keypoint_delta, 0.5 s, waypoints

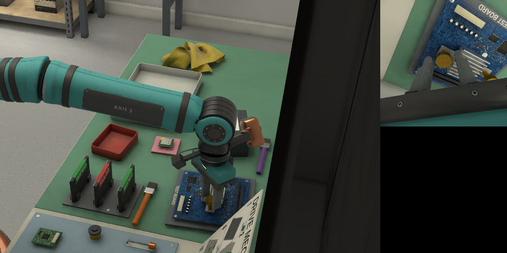R 82 993 1040, 0 100 0, -53 0 85, 37. Camera 1056, 2 60 80, 100 -3 0

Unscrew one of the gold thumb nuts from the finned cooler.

R500501501481500531520500469
